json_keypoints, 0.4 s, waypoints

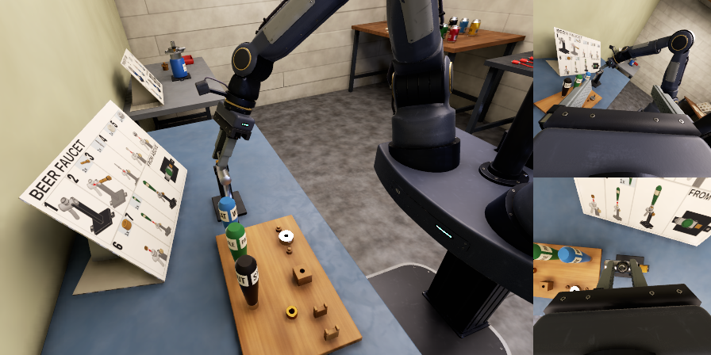R 560 -250 973, 47 8 -88, 17 -99 0, 28. L 321 233 1191, 32 -95 -7, -84 -31 44, 110. Base. Camera 610 324 1320, -21 -78 -59, -95 31 -7
{"right": {"points": [503.4, -259.2, 1077.9, 556.2, -226.2, 972.6, 564.1, -273.0, 972.6]}, "left": {"points": [282.8, 346.3, 1199.8, 266.1, 212.4, 1219.9, 375.6, 253.2, 1163.0]}, "base": [0.0, 0.0, 0.000]}

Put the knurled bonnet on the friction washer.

{"right": {"points": [501.7, -254.3, 1116.7, 550.6, -212.4, 1009.8, 565.4, -279.2, 1012.3]}, "left": {"points": [282.8, 346.3, 1199.9, 266.0, 212.4, 1219.9, 375.6, 253.3, 1163.1]}, "base": [0.1, 0.0, 0.000]}
